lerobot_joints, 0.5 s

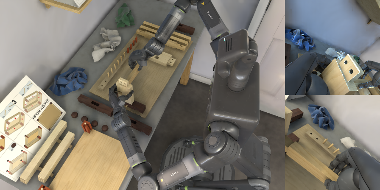R joints -48 137 32 121 55 -48 100, 473 -242 136, 0 0 -100, 99 -16 0, 15, tips 16 32 124, 22 62 125, 4 61 125, -12 60 121, -28 59 109. L joints 47 28 -57 94 87 -26 44, 493 -77 159, -24 -93 -27, -97 25 -1, 74, tips 16 -2 124, 21 -91 126, 5 -92 125, -12 -92 122, -28 -90 109. Torso joints 288. Base. Camera 183 617 1223, 16 -53 -83, -97 -25 -3
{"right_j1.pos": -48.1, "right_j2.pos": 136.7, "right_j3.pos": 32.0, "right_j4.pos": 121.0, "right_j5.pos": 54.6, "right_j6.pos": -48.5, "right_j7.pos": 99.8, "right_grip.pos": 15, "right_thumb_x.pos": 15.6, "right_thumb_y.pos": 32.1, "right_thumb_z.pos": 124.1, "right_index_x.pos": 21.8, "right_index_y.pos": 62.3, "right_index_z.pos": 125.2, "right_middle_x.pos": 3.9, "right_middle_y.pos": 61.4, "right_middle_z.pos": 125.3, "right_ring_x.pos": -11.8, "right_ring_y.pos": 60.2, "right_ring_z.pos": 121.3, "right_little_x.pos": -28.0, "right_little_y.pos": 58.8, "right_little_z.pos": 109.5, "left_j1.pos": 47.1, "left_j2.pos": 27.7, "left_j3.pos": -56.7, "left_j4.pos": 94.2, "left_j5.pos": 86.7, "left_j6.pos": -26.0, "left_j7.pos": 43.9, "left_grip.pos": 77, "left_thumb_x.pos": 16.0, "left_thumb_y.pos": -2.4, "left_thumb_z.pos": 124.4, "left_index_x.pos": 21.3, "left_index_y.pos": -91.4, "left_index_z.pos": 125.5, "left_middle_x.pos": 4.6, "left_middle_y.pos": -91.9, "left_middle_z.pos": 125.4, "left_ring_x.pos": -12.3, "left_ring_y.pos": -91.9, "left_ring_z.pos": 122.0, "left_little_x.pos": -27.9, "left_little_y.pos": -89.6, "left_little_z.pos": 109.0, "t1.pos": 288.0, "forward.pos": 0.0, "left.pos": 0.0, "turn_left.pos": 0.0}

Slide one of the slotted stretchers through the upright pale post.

{"right_j1.pos": -49.1, "right_j2.pos": 138.8, "right_j3.pos": 33.4, "right_j4.pos": 120.4, "right_j5.pos": 55.4, "right_j6.pos": -49.0, "right_j7.pos": 101.1, "right_grip.pos": 0, "right_thumb_x.pos": 17.4, "right_thumb_y.pos": 50.8, "right_thumb_z.pos": 117.4, "right_index_x.pos": 21.0, "right_index_y.pos": 51.0, "right_index_z.pos": 121.3, "right_middle_x.pos": 4.5, "right_middle_y.pos": 55.9, "right_middle_z.pos": 123.2, "right_ring_x.pos": -12.4, "right_ring_y.pos": 58.2, "right_ring_z.pos": 120.6, "right_little_x.pos": -27.9, "right_little_y.pos": 58.7, "right_little_z.pos": 109.5, "left_j1.pos": 47.0, "left_j2.pos": 27.6, "left_j3.pos": -56.8, "left_j4.pos": 93.9, "left_j5.pos": 87.0, "left_j6.pos": -26.2, "left_j7.pos": 43.4, "left_grip.pos": 62, "left_thumb_x.pos": 12.5, "left_thumb_y.pos": -35.2, "left_thumb_z.pos": 120.9, "left_index_x.pos": 20.0, "left_index_y.pos": -73.5, "left_index_z.pos": 125.5, "left_middle_x.pos": 4.1, "left_middle_y.pos": -82.5, "left_middle_z.pos": 124.3, "left_ring_x.pos": -12.3, "left_ring_y.pos": -87.9, "left_ring_z.pos": 122.0, "left_little_x.pos": -28.0, "left_little_y.pos": -89.6, "left_little_z.pos": 109.0, "t1.pos": 287.8, "forward.pos": 0.1, "left.pos": -0.3, "turn_left.pos": 0.0}
